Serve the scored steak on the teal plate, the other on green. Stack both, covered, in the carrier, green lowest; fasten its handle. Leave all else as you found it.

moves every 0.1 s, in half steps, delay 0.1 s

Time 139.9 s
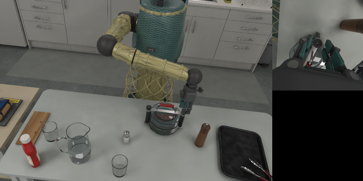C540 R583729481500600500512500401042e469653515

R500500500500400500500e496518499
R500500500498398500500
R500500500498398500500
R500500500500400500500
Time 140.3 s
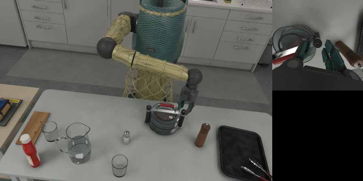C540 R582729481501600500578499438042e468656514

R500500502500400500500e498516499
R500500500500400500500
R500500500498400500500
R500500500498400500500
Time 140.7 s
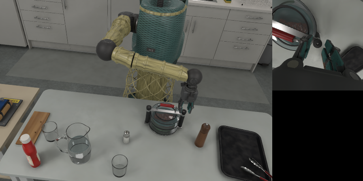C540 R582729481501600500599499510042e467659514

R500500502498398500500e500516498
R502500500500400500500
R500500500500430502500
hold
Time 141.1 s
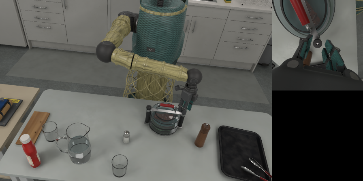C540 R582729481501600500564499577042e467662514

R500498502500496500500
hold
hold
R500508500
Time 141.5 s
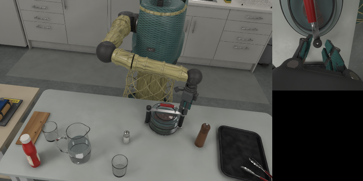C540 R582729481501600500554499584042e467662514

R500520500
R500522500
R500514500498500500460
R500506500498500500460
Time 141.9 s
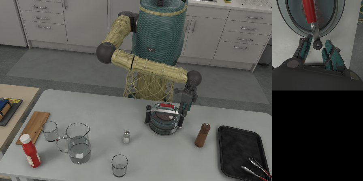C540 R582732481501600500554499584042e467663514

R500500502500500500463
R498500500
hold
R500500500500530500500
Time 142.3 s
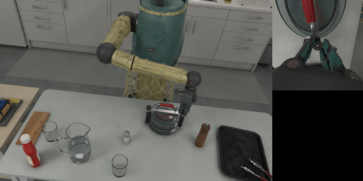C540 R582733481501600500554500584027e467663514

R500500500502572500500
R500500500502596500500e498500500
R500500500502600500500
R500500500501600498500
